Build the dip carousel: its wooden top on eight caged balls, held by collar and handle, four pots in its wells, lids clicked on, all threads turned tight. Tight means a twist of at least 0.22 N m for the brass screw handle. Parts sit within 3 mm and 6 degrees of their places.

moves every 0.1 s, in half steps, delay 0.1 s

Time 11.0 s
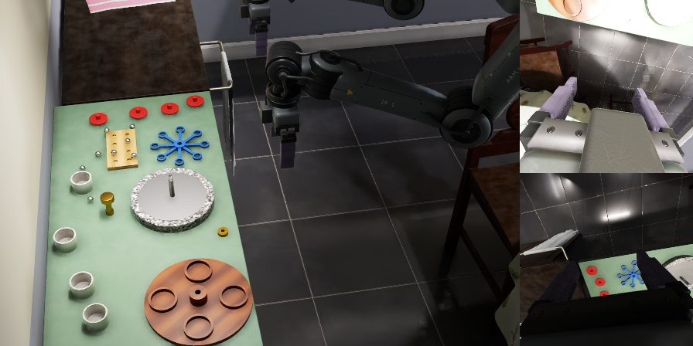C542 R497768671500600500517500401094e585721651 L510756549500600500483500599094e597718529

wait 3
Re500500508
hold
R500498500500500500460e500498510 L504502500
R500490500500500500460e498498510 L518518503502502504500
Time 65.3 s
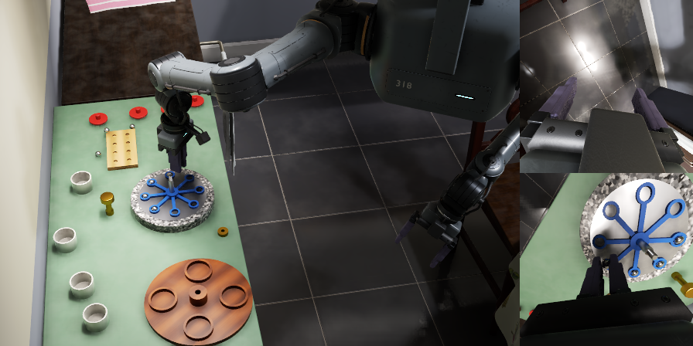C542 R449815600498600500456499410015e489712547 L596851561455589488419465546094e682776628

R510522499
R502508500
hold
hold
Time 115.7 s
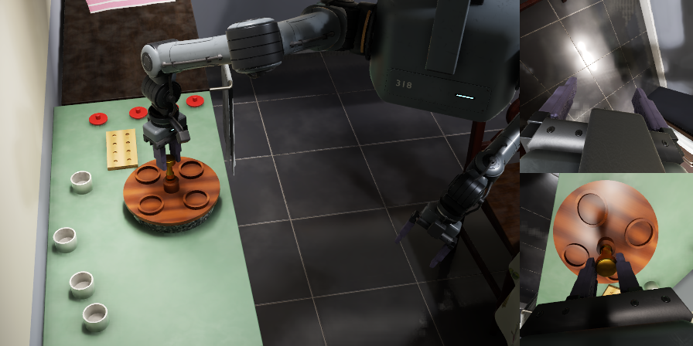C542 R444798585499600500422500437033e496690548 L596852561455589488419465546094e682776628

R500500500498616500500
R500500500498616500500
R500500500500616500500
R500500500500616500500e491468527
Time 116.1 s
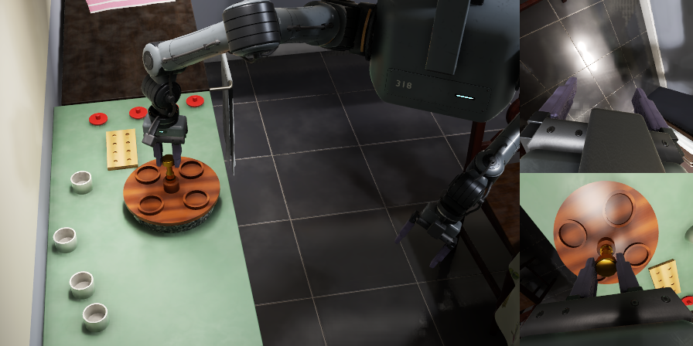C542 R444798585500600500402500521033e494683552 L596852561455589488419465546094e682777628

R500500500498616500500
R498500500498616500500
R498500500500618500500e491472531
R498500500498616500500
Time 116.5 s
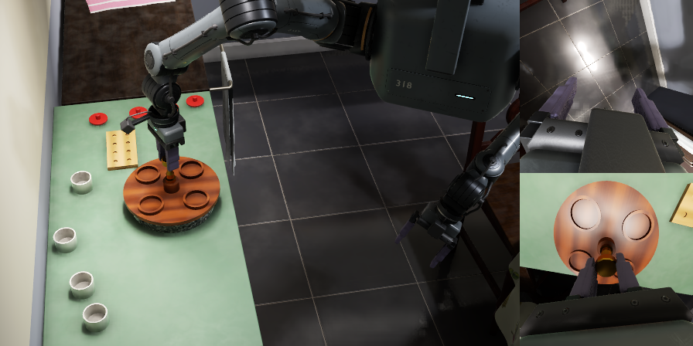C542 R444798585500600500456500590033e493677558 L596852561455589488419465546094e682776628

R498500500498616500500
R498500500498616500500
R498500500498616500500e486474541
R498500502498616502500
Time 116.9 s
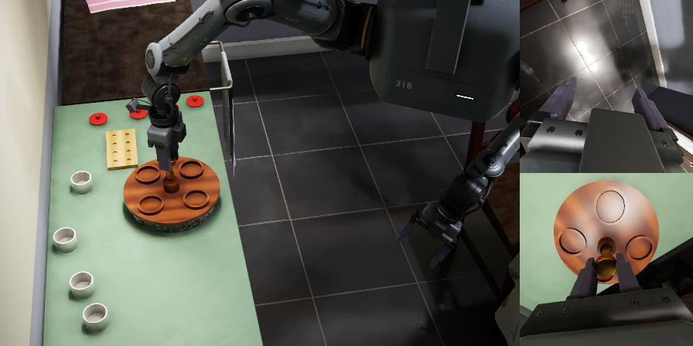C542 R444798585500600500552500585033e490669567 L596851561455589488419465546094e682776628

R498500502500616502500
R498500502500618500500e487478543
R498500502498618500500
R500500502498616502500
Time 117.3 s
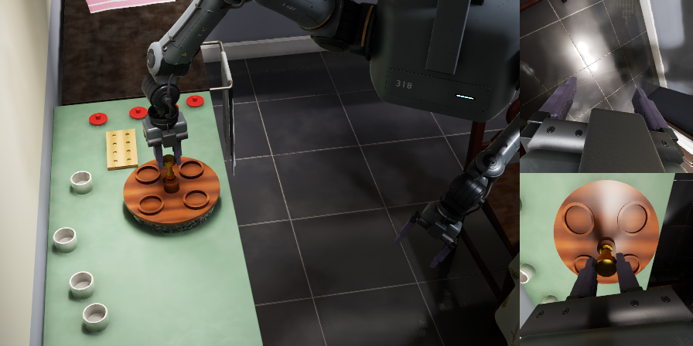C542 R444798585500600500597500523033e488666574 L596852561455589488419465546094e682776628

R500500502500616502500
R500500502500608500510e490488541
R500500502500566500500
R500500502500522500500
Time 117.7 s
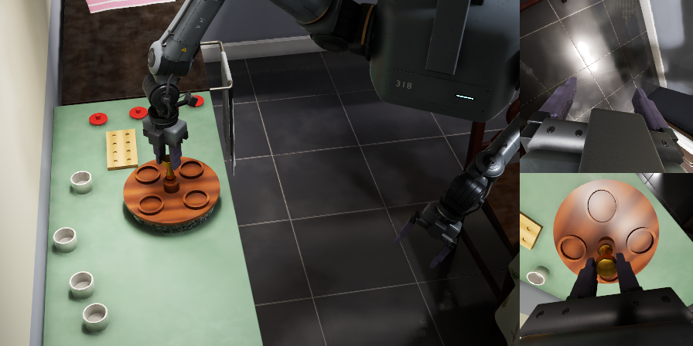C542 R444798585500600500582500443033e485663584 L596852561455589488419465546094e682777628

hold
hold
hold
hold
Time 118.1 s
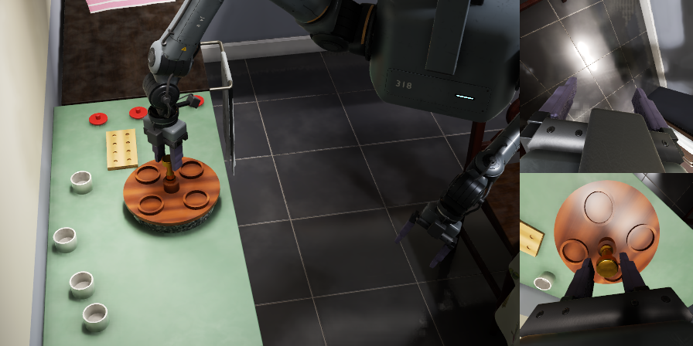C542 R444798585500600500581500441043e485662584 L596852561455589488419465546094e682777628

hold
R500500500500450500500
R500500500500400500500
R500500498500384500500
R500500498500384500500e512514461
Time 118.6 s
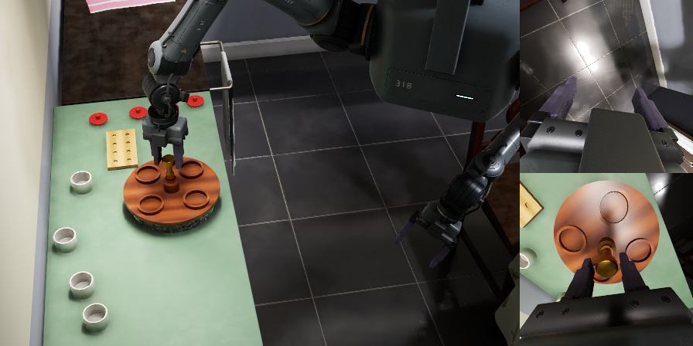C542 R444798585500600500599500487043e486664580 L596852561455589488419465546094e682777628

R500500500500384500500
R500500502500384502500
R500500500500384502500e510518463
R500500500500386500500
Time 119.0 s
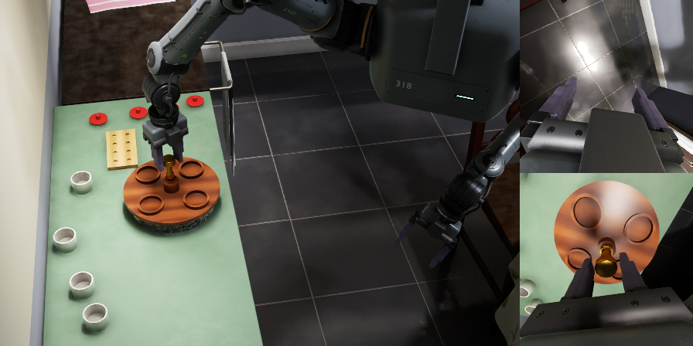C542 R444798585500600500564500577043e489669569 L596851561455589488419465546094e682777628

R498500500500384500500
R500500500500384500500
R500500500500384500500e509524469
R500500500500384500500
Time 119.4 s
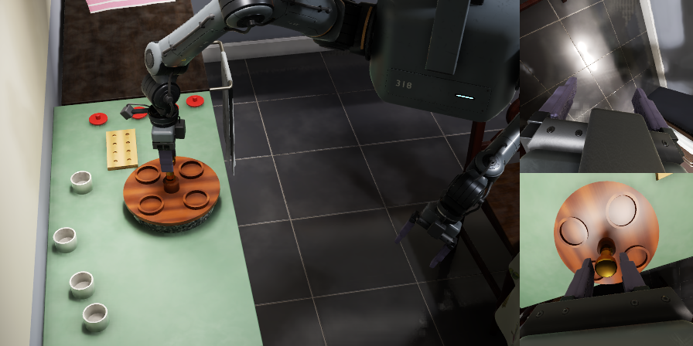C542 R444798585500600500480500598043e491674561 L596852561455589488419465546094e682776628

R500500500500384500500e509526473
R500502500500384500500
R500500500500384502500
R500500500500384502500e509526475
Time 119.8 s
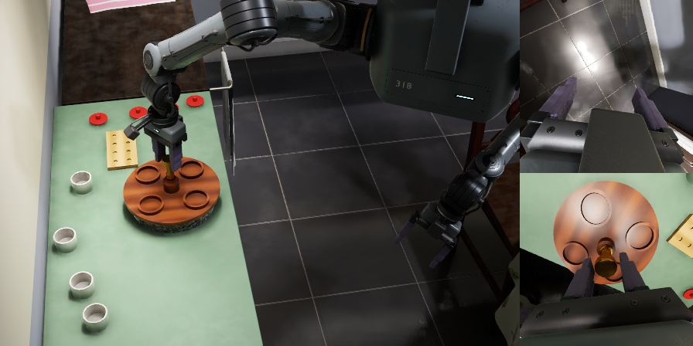C542 R444798585500600500411500546043e494681554 L596851561455589488419465546094e682777628

R500500500500384500500
R500500500500384500500
R500500500500384500500e506530481
R500500500502384500500
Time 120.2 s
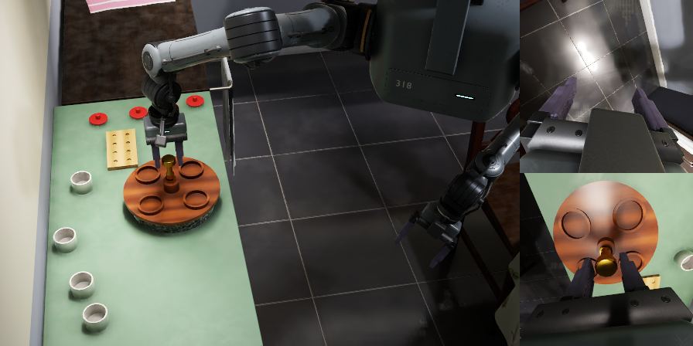C542 R444798585500600500409499459043e495688549 L596852561455589488419465546094e682777628

R500502500502384500500e504528484
R500502500500392500484
R500500500500434500500
hold
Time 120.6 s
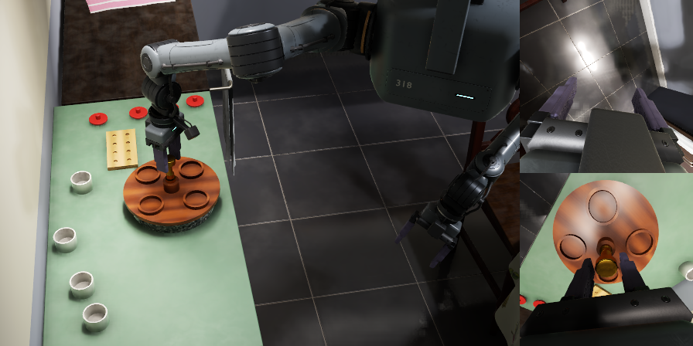C542 R444798585499600500457500410043e496692547 L596852561455589488419465546094e682776628

R500500500500498498500
hold
R500500500500500500500
R500500500500508500500
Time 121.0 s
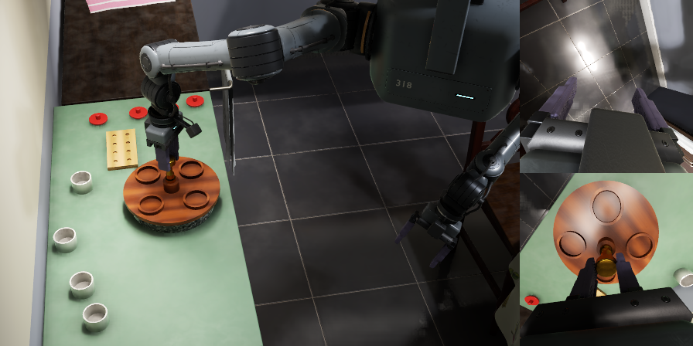C542 R444798585500600500461500408033e496693546 L596852561455589488419465546094e682776628

R500500500500550500500
R500500500500594500500
R500500500500612500500e494468519
R500500500500616500500
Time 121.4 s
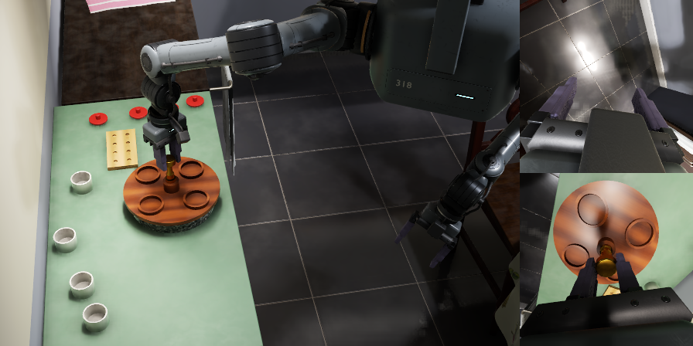C542 R444798585500600500416500446033e495689549 L596852561455589488419465546094e682776628

R500500500500616500500
R500500500500616500500e492468523
R500500500498616500500
R500500500498616500500
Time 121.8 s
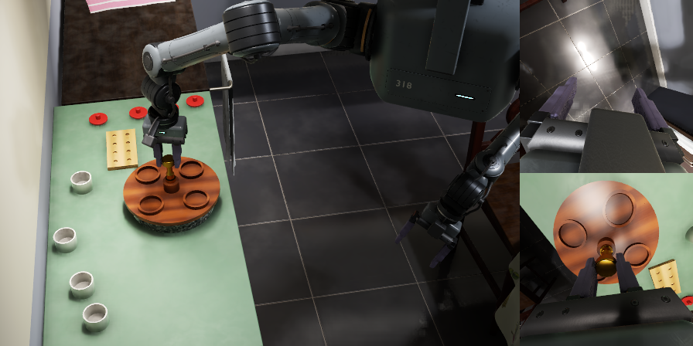C542 R444798585500600500402500521033e494684552 L596851561455589488419465546094e682776628

R500500500500616500500e491470529
R500500500500618500500
R500500500500618500500
R500500500500616500500e490472533
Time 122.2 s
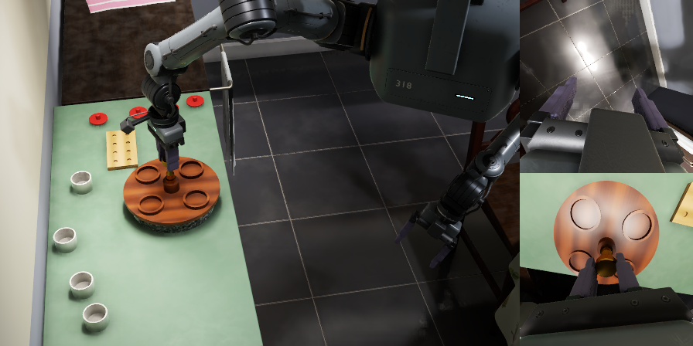C542 R444798585500600500456500590033e492677558 L596852561455589488419465546094e682777628

R500500500500616500500
R500500502500616500500
R500500502500616500500
R500500500500616500500e488474539
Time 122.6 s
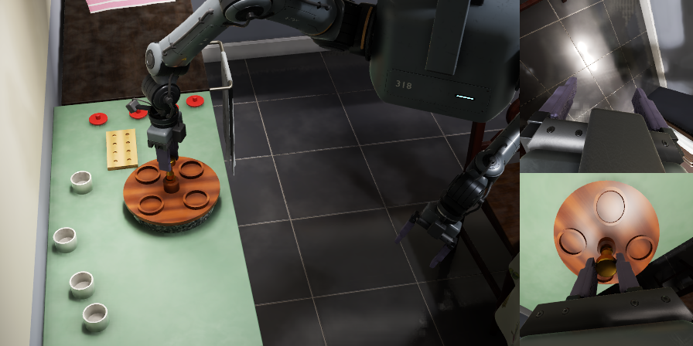C542 R444798585500600500543500590033e490671565 L596851561455589488419465546094e682777628

R500500500500616500500
R500500500498616500500
R500500502498616502500
R500500502500616502500e487482545
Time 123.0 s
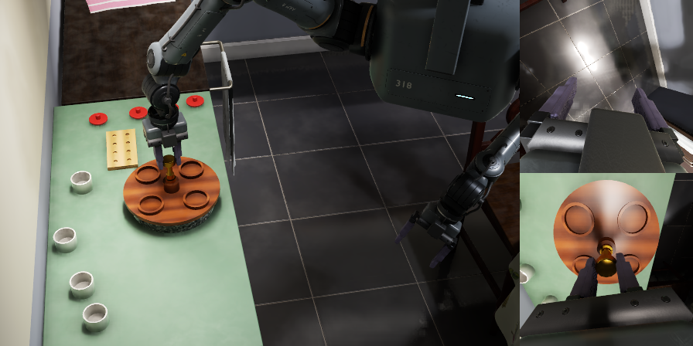C542 R444798585500600500597500523033e488666573 L596852561455589488419465546094e682776628

R500500502500616500500
R500500502500608500510
R500500502500566500500
R500500500500522500500
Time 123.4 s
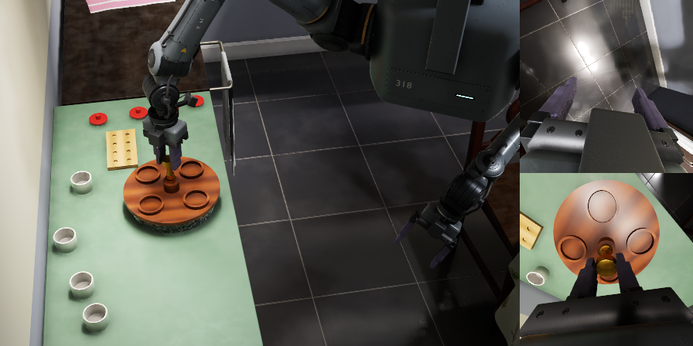C542 R444798585500600500583500445033e485663583 L596852561455589488419465546094e682776628

hold
hold
hold
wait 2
R500500500500450500500
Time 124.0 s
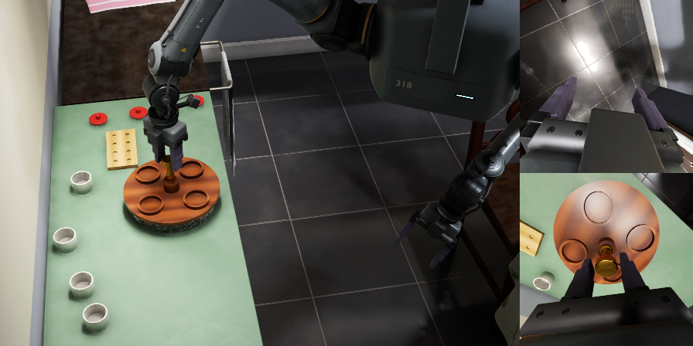C542 R444798585500600500581500442043e485663584 L596852561455589488419465546094e682776628

R500500500500400500500
R500500500500386500500
R500500500500386500500e512514465
R500500500500384500500
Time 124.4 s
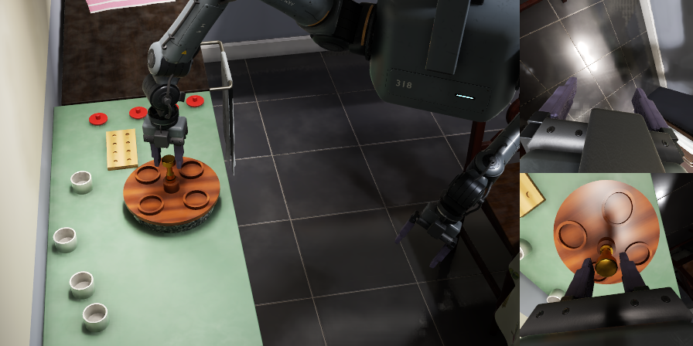C542 R444798585500600500600500509043e487666575 L596852561455589488419465546094e682777628

R500500500500384500500
R500500500500384500500
R498500500500384500500
R500500500500384500500e507520469
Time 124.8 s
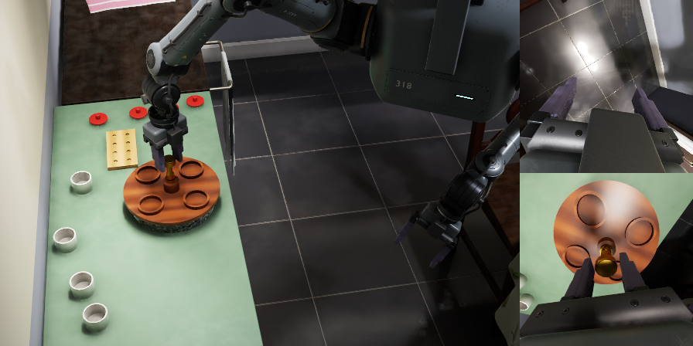C542 R444798585500600500564500577043e489669568 L596851561455589488419465546094e682777628

R500500500500384500500
R500502500500384500500
R500502500500384500500
R502500500500384500500e509524475
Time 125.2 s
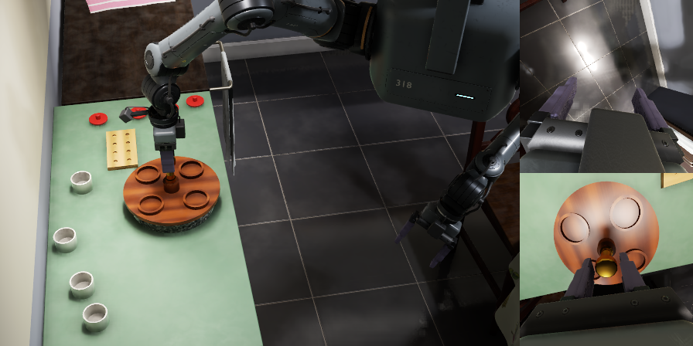C542 R443798585500600500480500598043e491675560 L596852561455589488419465546094e682776628

R500500502500384500500
R500500502500384500500
R500500500500384500500
R500500498500384500500e506526481
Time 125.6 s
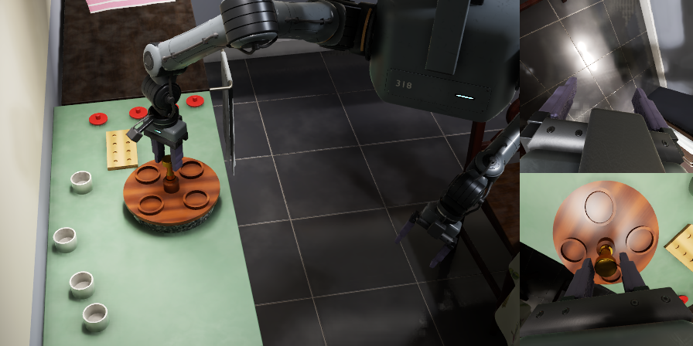C542 R444798585500600500411500545043e494681554 L595852561455589488419465546094e682777628

R500500500500384500500
R500500500500384500500
R500500500500384500500
R500500500500384500500e504530484
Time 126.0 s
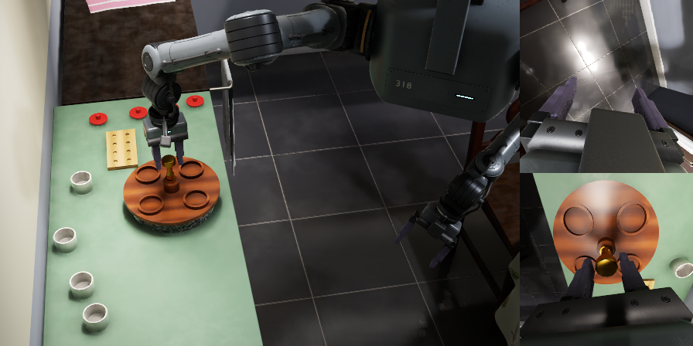C542 R444798585500600500409500459043e495688549 L596852561455589488419465546094e682777628

R500500500500392500484
R500500500500434500500
hold
R500500500500498500500
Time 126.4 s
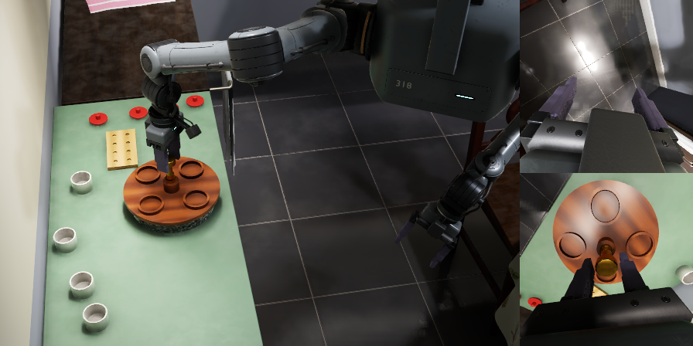C542 R444798585500600500461500408043e496694546 L596852561455589488419465546094e682777628

hold
hold
R498500502500508500500
R498500502500550500500e495482510
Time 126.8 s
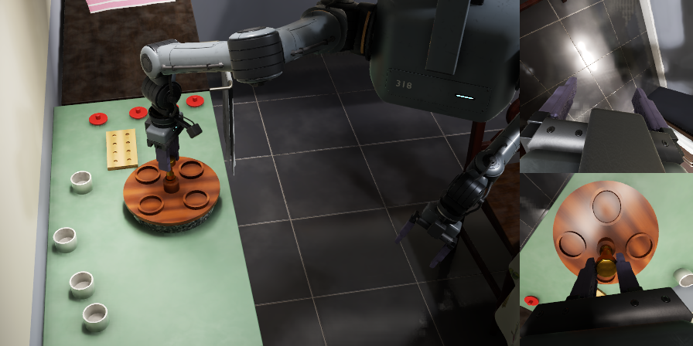C542 R444798585500600500461500408033e496694546 L596852561455589488419465546094e682777628

R498500502500594500500
R500500502500614500500
R500500502500616500500e494468521
R500500502500616500500
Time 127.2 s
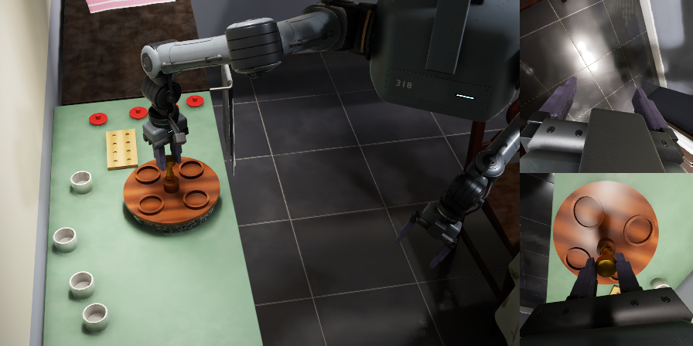C542 R444798585500600500416500446033e495689548 L596852561455589488419465546094e682776628

R500500502500616500500
R500500502500616500500e489468527
R500500502500616500500
R500500502498616500500
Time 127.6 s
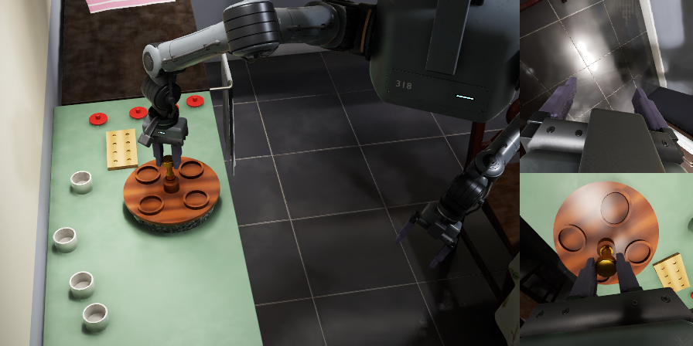C542 R444798585500600500405500532033e494682553 L596851560455589488419465546094e682777628

R500500502498616500500
R500500502500616500500e488470533
R500500502498618500500
R500500502498616500500
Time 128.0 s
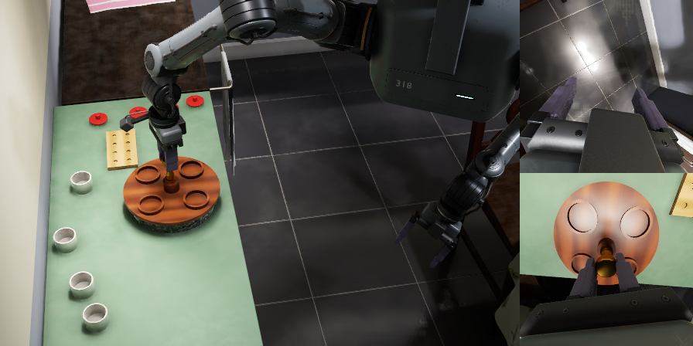C542 R444798585499600500466499594033e492676559 L596851561455589488419465546094e682776628

R500500500498616500500
R500500500498616500500e488474541
R500500500498616500500
R500500500498616500500
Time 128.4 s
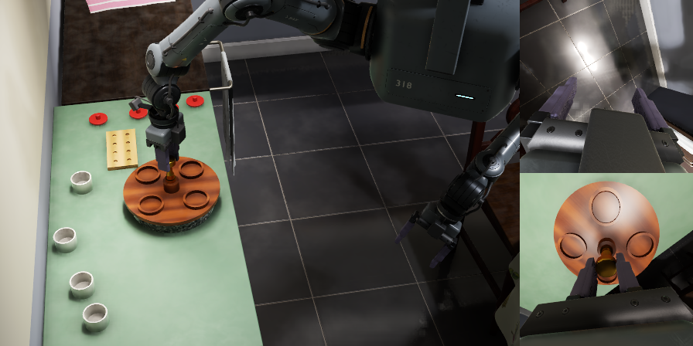C542 R444798585500600501553500585033e490670567 L596852561455589488419465546094e682777628

R500500500498616500500
R500500500498616502500e487480545
R500500500500616502500
R500500500500616502500
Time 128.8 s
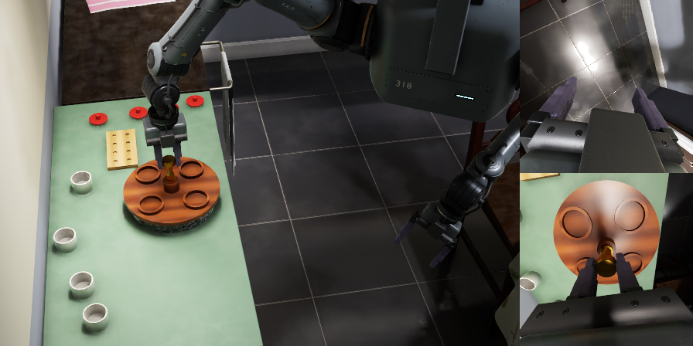C542 R444798585500600500599500512033e487665576 L596852561455589488419465546094e682777628

R498500500498608502510
R498500500500566502500
R498500500500522500500
hold
